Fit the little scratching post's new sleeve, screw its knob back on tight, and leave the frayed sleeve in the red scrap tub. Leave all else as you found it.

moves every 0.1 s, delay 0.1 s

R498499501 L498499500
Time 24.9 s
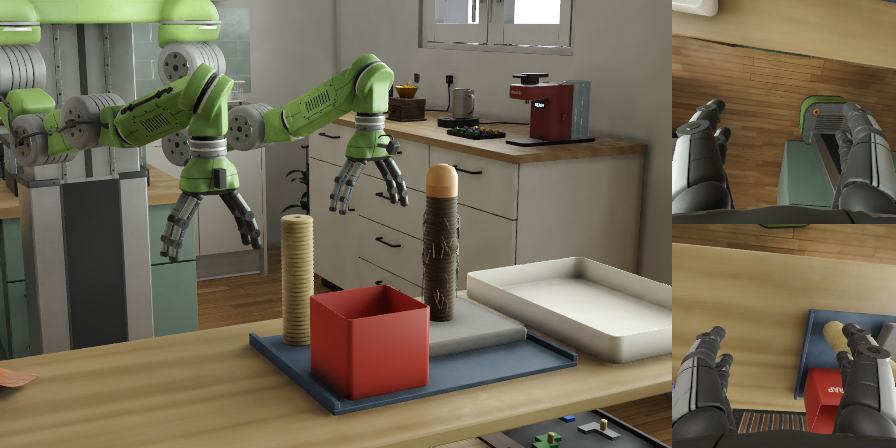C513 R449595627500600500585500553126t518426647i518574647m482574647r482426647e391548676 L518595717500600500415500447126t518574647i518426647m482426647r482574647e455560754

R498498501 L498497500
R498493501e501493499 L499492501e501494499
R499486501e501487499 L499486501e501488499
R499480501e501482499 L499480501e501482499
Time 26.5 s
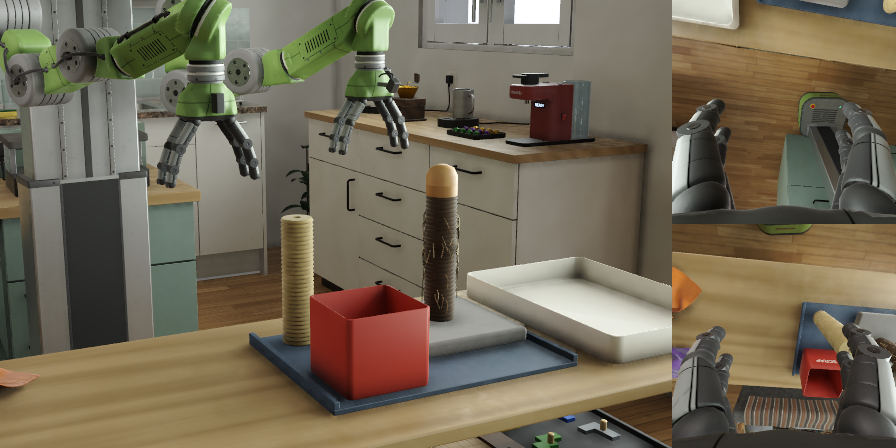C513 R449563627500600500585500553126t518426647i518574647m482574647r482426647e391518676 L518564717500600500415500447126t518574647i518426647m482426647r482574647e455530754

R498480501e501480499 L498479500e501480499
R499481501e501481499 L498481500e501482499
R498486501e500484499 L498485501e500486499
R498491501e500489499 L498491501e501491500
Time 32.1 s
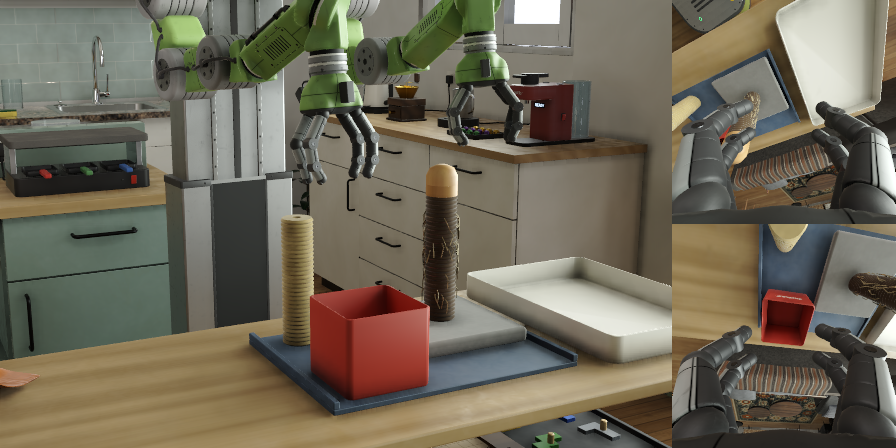C513 R501560605508599489582499557070t518457647i518543647m482543647r482457647e453521672 L568555670508599488600492495070t518543647i518457647m482457647r482543647e525524738

L486499486503543496500
L486498486503543497500
L486498486503543497500
L486498486502543497500
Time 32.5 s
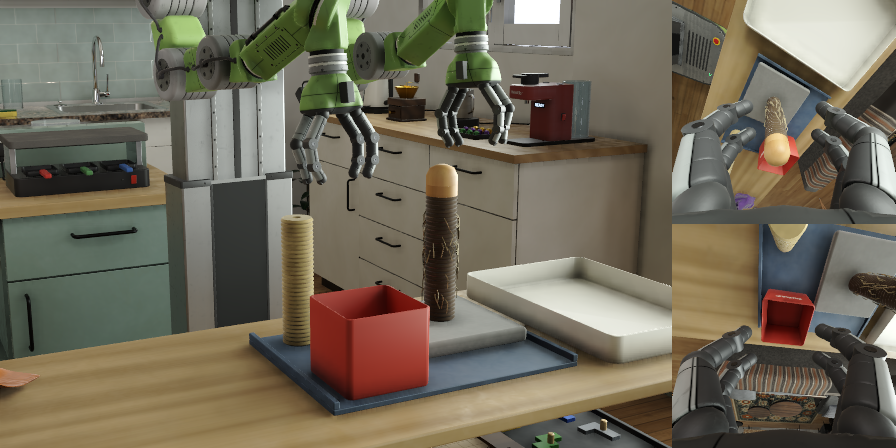C513 R501560605508599489582499557070t518457647i518543647m482543647r482457647e453521672 L562555663505599489576489436070t518543647i518457647m482457647r482543647e524521734

L486498487502543498500
L487497487503543498500
L486497486503543498500
L487497486502543498500
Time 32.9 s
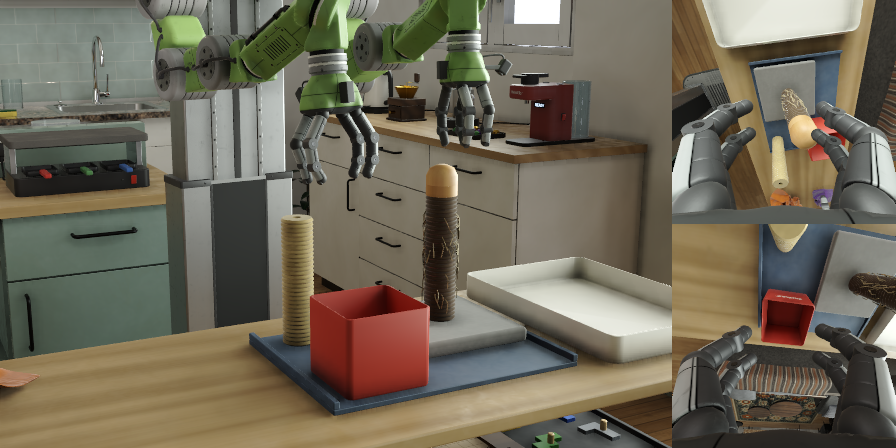C513 R501560605508599489582499557070t518457647i518543647m482543647r482457647e453521672 L556554657502600491522491403070t518543647i518457647m482457647r482543647e524517730

L486496486502543499500
L486496486502543499500
L486497486502543498500
L487498487502543498500
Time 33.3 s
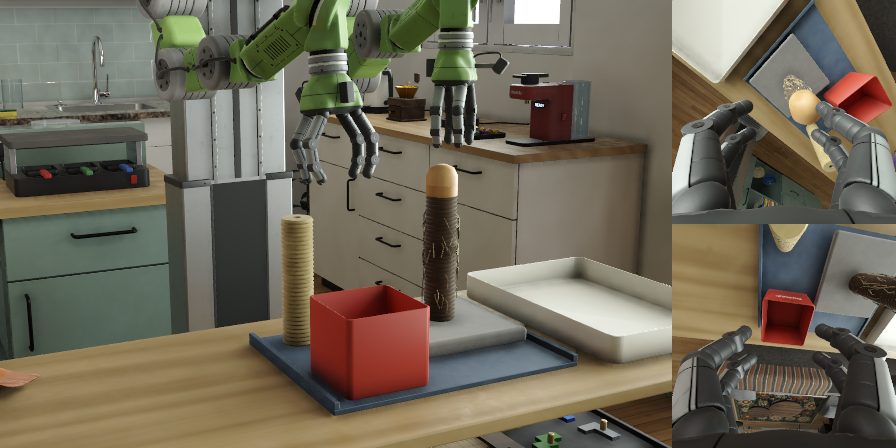C513 R501560605508599489582499557070t518457647i518543647m482543647r482457647e453521672 L551553651499600495459495409070t518543647i518457647m482457647r482543647e523510724

L487497487502542498500
L488497488502537499500
L489497490502531499500
L493498494501522499500
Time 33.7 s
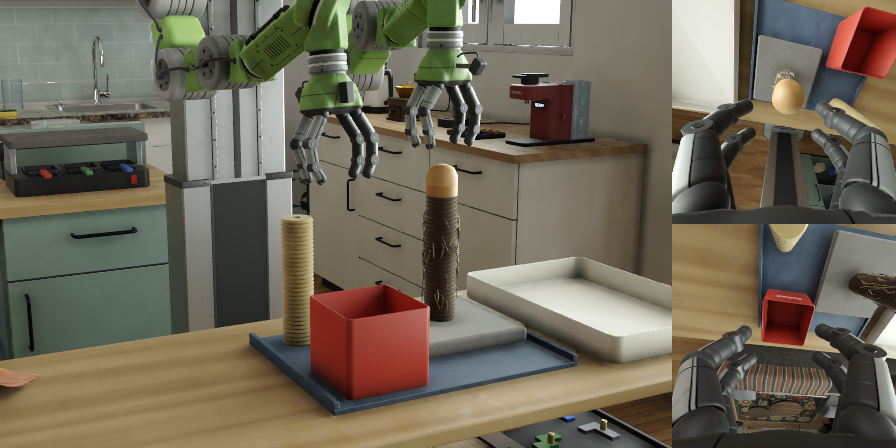C513 R501560605508599489582499557070t518457647i518543647m482543647r482457647e453521672 L545552645500600499416499446070t518543647i518457647m482457647r482543647e522506718

L495498497500514500500
L498499500500507500500
hold
hold
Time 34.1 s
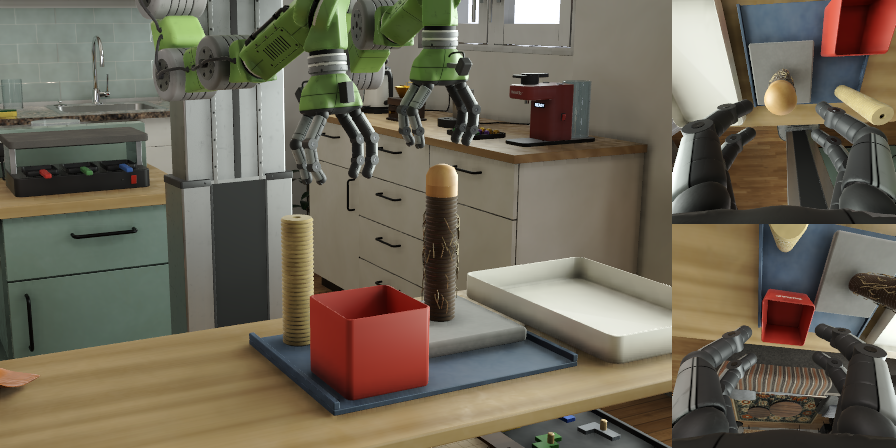C513 R501560605508599489582499557070t518457647i518543647m482543647r482457647e453521672 L544552643500600500407500463070t518543647i518457647m482457647r482543647e522506716

hold
hold
R499499502
L499499502
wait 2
L500499502
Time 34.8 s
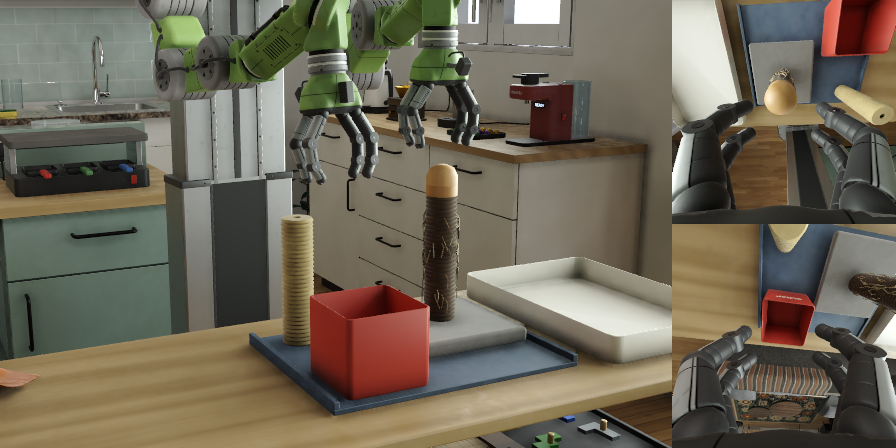C513 R501560605508599489582499557070t518457647i518543647m482543647r482457647e453521672 L544552643500600500407500463070t518543647i518457647m482457647r482543647e522506716

hold
L501502501t500495500i500505500m500505500r500495500
L502508500
L503517499t500495500i500505500m500505500r500495500
L504526499t500497499i500505499m500505499r500495499
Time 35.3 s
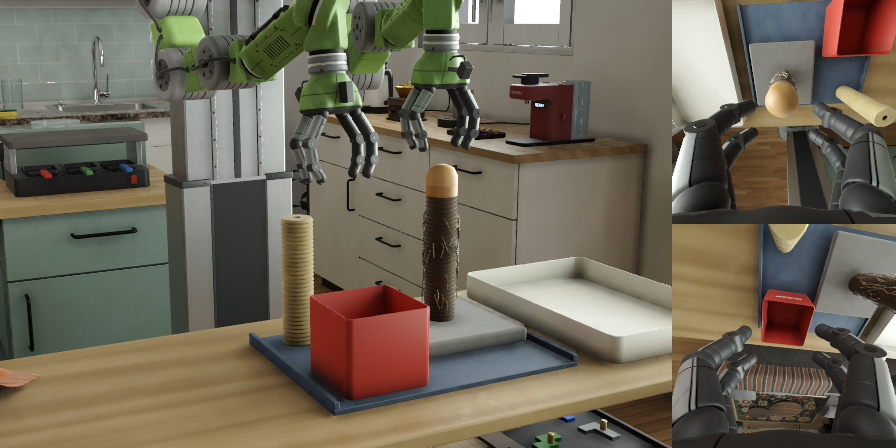C513 R501560605508599489582499557070t518457647i518543647m482543647r482457647e453521672 L544555643500600500407500463062t518539647i518461647m482461647r482539647e522507716

L503532500t500488498i500517497m500517497r500483497
L501533501t500497500i500504500m500504500r500496500
L500527501t500502501i500497501m500497501r500503501
L499517501
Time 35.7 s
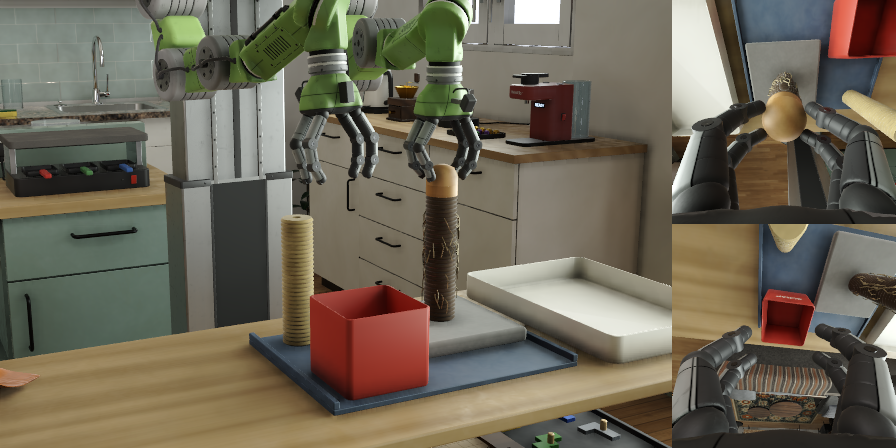C513 R501560605508599489582499557070t518457647i518543647m482543647r482457647e453521672 L546568642500600501407500463046t518532646i518470646m482470646r482530646e522514715

L499508501
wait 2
L500499502
hold
Lt500494500i500505500m500505500r500495500
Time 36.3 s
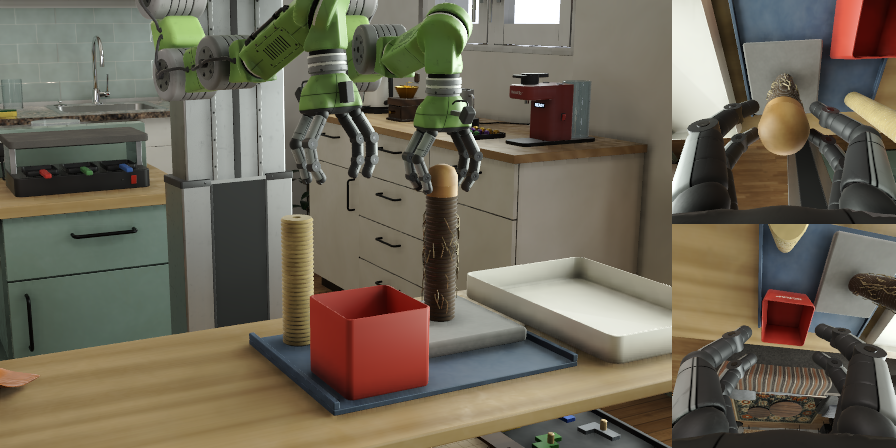C513 R501560605508599489582499557070t518457647i518543647m482543647r482457647e453521672 L546571642500600500407500463056t518536647i518464647m482464647r482536647e522518716

hold
Lt500494500i500505500m500505500r500495500
Lt500494500i500505500m500505500r500495500
Lt500494500i500506500m500506500r500494500
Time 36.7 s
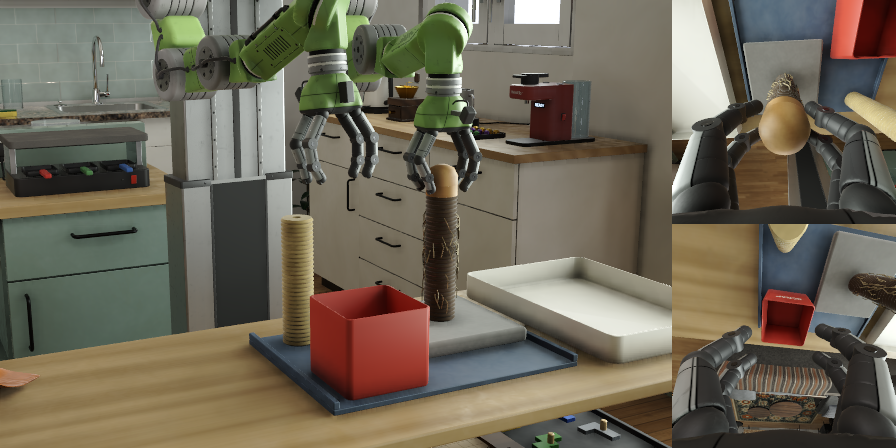C513 R501560605508599489582499557070t518457647i518543647m482543647r482457647e453521672 L546571642500600500407500463045t518530647i518469647m482469647r482531647e522518716

Lt500499500i500506500m500506500r500494500
Li500506500m500501500r500494500
Lt500491497i500510497m500511497r500490497
Lt500477492i500527489m500528489r500473489
Lt500468486i500539480m500541480r500460480
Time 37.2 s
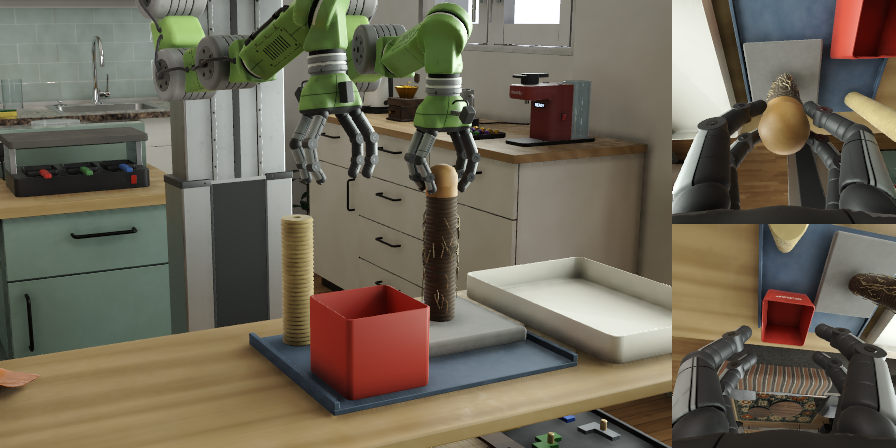C513 R501560605508599489582499557070t518457647i518543647m482543647r482457647e453521672 L546571642500600500407500463039t518528647i518474647m482472647r482527647e522518716

L500499501500498500500i500539481
L500499501500494500500i500539480m500540480r500461480
L500499501499489500500t499471487m500540480r500460480
L500499501499485500500i500539480
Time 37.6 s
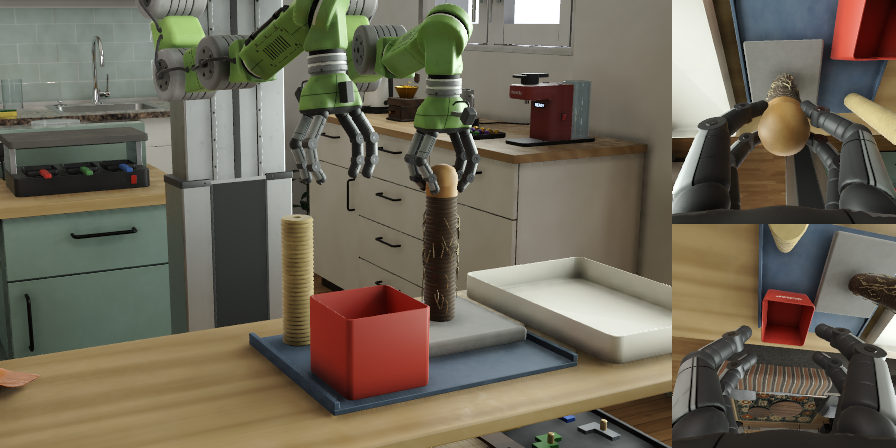C513 R501560605508599489582499557070t518457647i518543647m482543647r482457647e453521672 L546572642500600501409500459033t520524646i518476646m482475646r482525646e522518716

R500499501 L500499501500481500500t498470486i500541478m500542478r500458478
L500499501500478500500t498469486i500543477m500543477r500457477
L500499501500482500500
Le501509498
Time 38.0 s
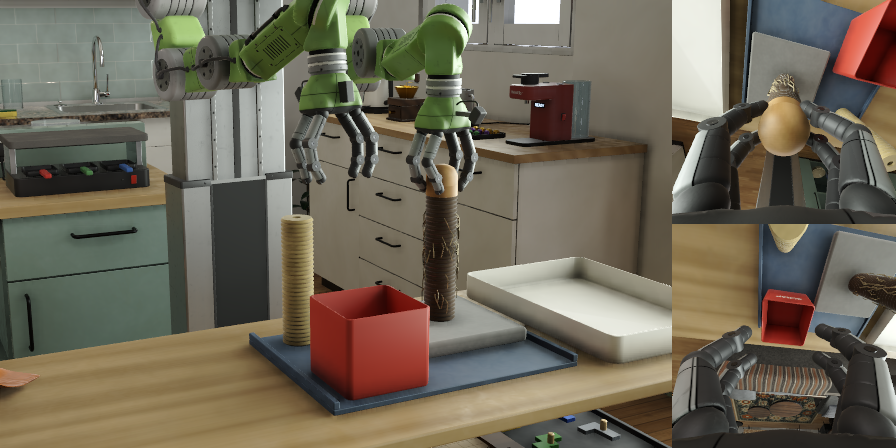C513 R501560605508599489582499557070t518457647i518543647m482543647r482457647e453521672 L545572642500600500423500436033t520524646i518476646m482475646r482525646e522520716

hold
hold
hold
L500498501499492500500
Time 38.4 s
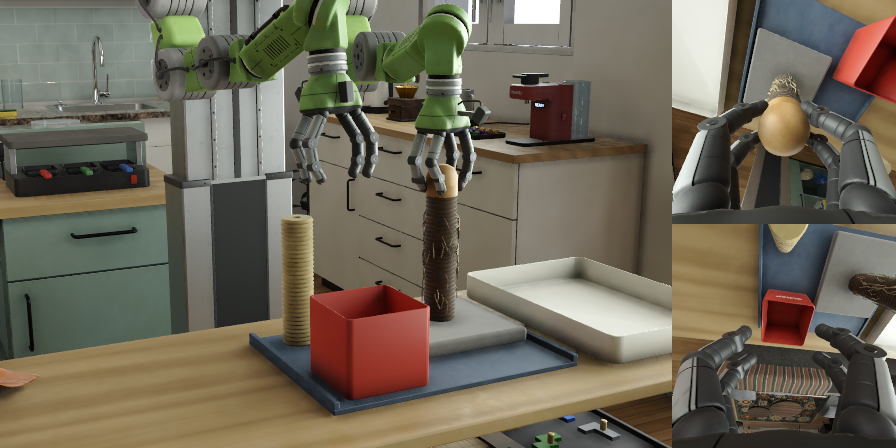C513 R501560605508599489582499557070t518457647i518543647m482543647r482457647e453521672 L545572642500600500428500431032t520524646i518476646m482475646r482525646e522521715

L500498501499482500500
L500498501500467500500
L500498501500454500500
L500498501500448500500
